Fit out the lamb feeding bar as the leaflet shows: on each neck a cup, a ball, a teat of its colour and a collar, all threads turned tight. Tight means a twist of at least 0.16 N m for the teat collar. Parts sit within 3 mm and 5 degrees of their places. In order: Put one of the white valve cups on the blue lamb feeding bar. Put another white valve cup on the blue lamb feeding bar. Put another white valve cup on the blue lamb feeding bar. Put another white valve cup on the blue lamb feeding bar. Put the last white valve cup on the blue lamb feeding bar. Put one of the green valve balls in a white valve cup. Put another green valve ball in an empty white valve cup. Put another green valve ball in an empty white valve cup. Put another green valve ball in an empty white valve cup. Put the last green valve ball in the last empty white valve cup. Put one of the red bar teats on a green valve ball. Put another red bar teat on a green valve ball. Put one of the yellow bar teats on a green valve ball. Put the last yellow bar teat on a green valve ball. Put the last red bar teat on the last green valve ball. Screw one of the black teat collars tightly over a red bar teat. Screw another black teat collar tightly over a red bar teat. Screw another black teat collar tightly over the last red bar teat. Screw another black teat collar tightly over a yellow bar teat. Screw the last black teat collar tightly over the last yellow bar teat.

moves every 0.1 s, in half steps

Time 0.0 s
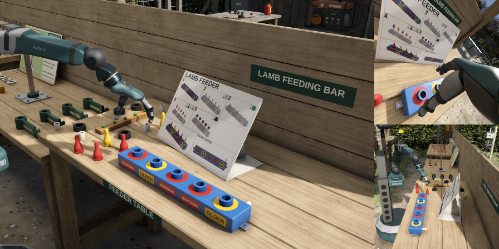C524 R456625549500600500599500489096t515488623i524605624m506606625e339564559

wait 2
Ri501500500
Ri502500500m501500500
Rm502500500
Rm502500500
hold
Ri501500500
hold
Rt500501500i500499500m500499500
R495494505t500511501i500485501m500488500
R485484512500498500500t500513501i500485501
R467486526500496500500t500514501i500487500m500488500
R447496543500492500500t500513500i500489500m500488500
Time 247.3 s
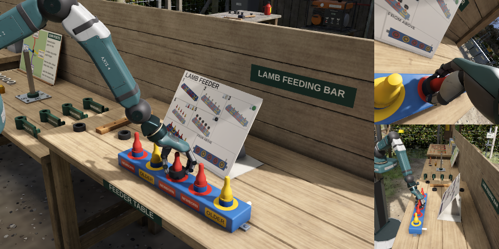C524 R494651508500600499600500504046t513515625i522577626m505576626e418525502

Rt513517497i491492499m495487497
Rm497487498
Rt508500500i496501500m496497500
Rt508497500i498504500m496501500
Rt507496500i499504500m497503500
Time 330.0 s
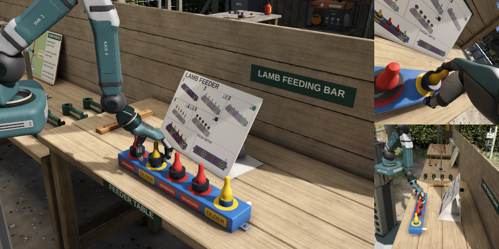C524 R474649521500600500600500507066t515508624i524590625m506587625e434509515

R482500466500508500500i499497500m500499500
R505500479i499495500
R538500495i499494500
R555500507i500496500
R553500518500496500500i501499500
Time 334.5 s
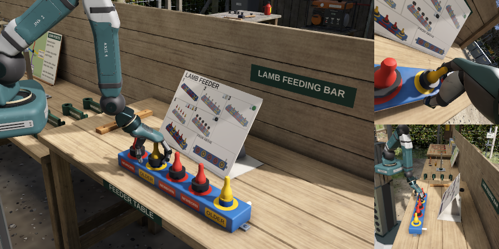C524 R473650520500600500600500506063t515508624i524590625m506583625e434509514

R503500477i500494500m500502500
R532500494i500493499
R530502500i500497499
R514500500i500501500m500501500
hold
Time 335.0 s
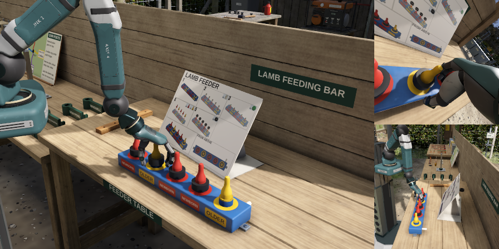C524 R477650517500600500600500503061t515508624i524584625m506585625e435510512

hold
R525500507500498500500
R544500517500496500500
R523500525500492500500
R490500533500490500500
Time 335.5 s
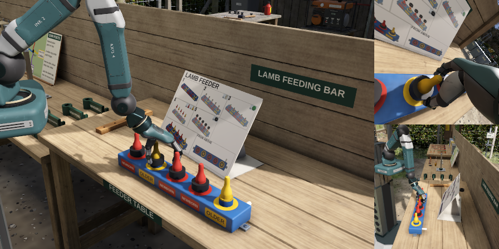C524 R482650520500600500600500506064t512506624i524585625m506585625e435511514

R481500541500490500500t503503501
R491500545500490500500t505504501
R508500545500490500500t506505501
R513498541500490500500t505507501
R491498523t503509501
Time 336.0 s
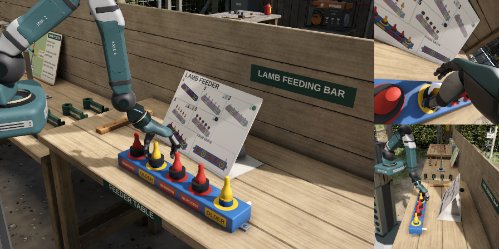C524 R480650531500600499599500516067t517503624i524585625m506585625e435511520

R461500509t501509500
R442500501502498500500t499504500
R446500501t498499500
R481500492500502500500t498497500
R511502478500506500500
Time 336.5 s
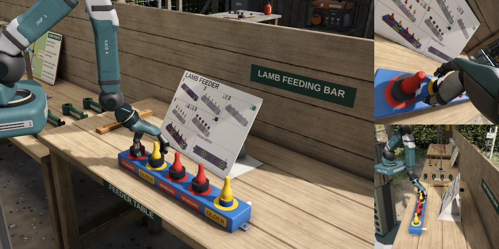C524 R471650531500600500599500517062t516510625i524585625m507589625e433509521

R520502465500510500500m499496500
R515502456500512500500m499495500
R506502453500512502500t499499500
R498500454500512502500m499494499
R486500455500512500500
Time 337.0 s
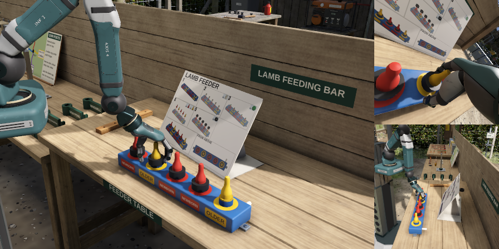C524 R474650522500600500600500507063t515508625i525589625m506584625e434510515

R481500462500510500500i499496500m501500500
R503500477i499494501m501502501
R536500496i499493501
R555502507498498500500i500496500
R554500515500496500500i500500499
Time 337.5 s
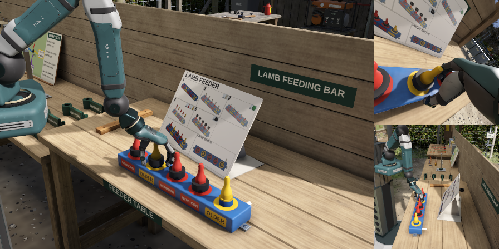C524 R478650518500600500600500504061t515508625i523583626m507585626e435510512

R523500525500494500500i501502500
R490500533500490500500
R483500540500488498500t504502500i500501500
R491500545500488498500t505503500
R507500543500490500500t506505500
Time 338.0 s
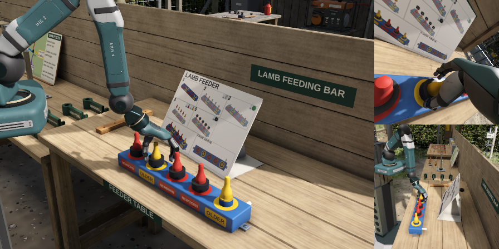C524 R479650527500600499599500513067t512503624i524585625m507585626e435511518

R513500539500492500500t505508500
R491498525502494500500t503509500
R461500509t501510500
R444500501500498500500t499504500
R445500499500498500500t498498500
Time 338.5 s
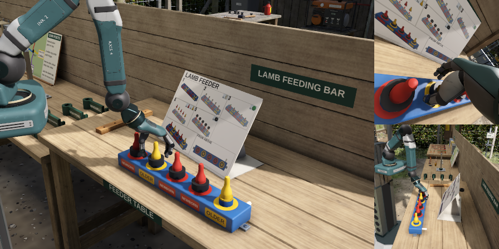C524 R473650532500600500598500517058t518512624i524585625m507585626e434510521

R479500493500502500500
R512502480500506500500t498497500
R522502465500510500500m498496499
R515500456500512502500m498496499
R506500453500514502500m498495499
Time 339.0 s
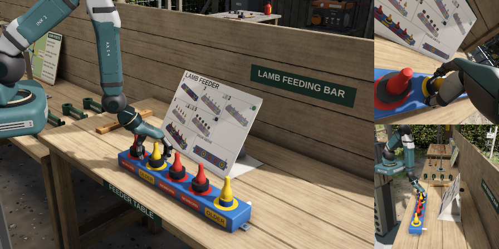C524 R474650526500600500599500512063t515508624i524586625m507588625e434510518

R498500454500512500500
R484500456500512500500
R481500462500510500500i499496500m501500500
R505500477i499493500m501501500
R536500496
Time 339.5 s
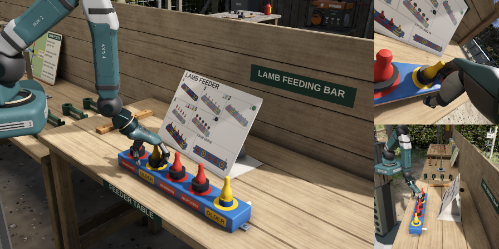C524 R473650517500600500600500503062t515508624i523587625m506584625e435510512

R555500507500498500500
R554500515500496500500i500501500
R521500524500494500500
R490500531500490500500
R483500540500488500500m500501501
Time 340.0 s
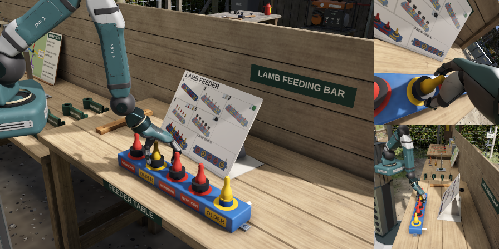C524 R481650521500600500600500507064t511506624i523585625m507585625e435511515

R493500545500488500500t505503501
R508500545500490500500t506505501
R513500541502492500500t506507501
R491500525502494498500t504509501
R465500508t501510500
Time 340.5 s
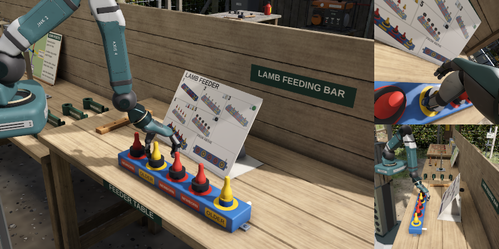C524 R479650532500600500599500517063t518507625i523585625m507586626e435511521

R466500500t499504500
Rt498499500
Rt498497500
Rt498497500
R496500500
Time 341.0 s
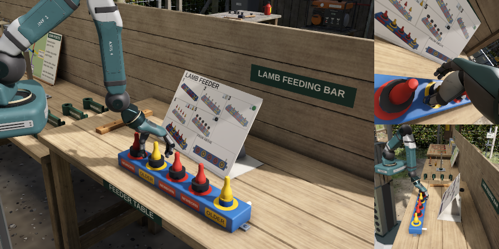C524 R475650532501600500599499517061t516509625i523585625m507586626e434511521

R476502501500498500500
R460502499
R483502490500502500500
R513500478500506502500
R522502465500510502500m499496499
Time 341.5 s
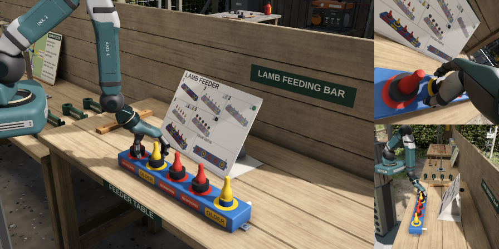C524 R471651531501600500599499517064t515508625i523585625m508589626e434510520

R515500456500512500500m498495499
R504500453500512500500
R498500454500512500500m499495499
R486500455500512500500
R481500462500510500500i500496501m500499500
